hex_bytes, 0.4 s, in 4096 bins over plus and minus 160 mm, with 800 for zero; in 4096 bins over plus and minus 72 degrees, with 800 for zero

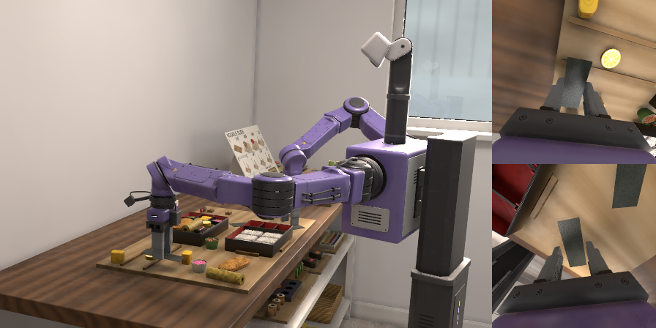R 166 499 1858, 1 100 0, -51 0 86, 45. L -200 485 1436, 0 100 1, 28 -1 96, 38. Base. Camera 542, 1 17 99, 100 -4 0

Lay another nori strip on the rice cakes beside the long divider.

7FE7FE8957FF8057F98414FEC8170D8097FA8209B9800800800
